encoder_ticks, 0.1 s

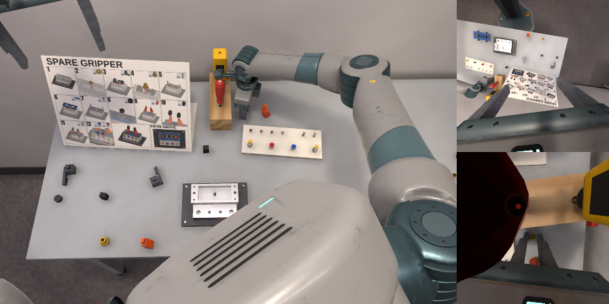R joints 67 27 -98 63 78 -65 -17, 688 -231 12, 0 -1 -100, 85 -53 0, 25. L joints 117 34 -97 95 113 -97 60, 600 179 545, 0 0 -100, 0 100 0, 128. Torso joints 930. Base. Camera 72 36 1053, 42 -15 -90, -31 -95 1
2806,2351,935,2769,2934,1313,1853,25,3385,2437,944,3124,3335,947,2735,128,930,0,0,2048

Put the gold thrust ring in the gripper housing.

2806,2351,936,2767,2935,1312,1851,9,3385,2437,944,3123,3335,947,2734,128,930,0,0,2048
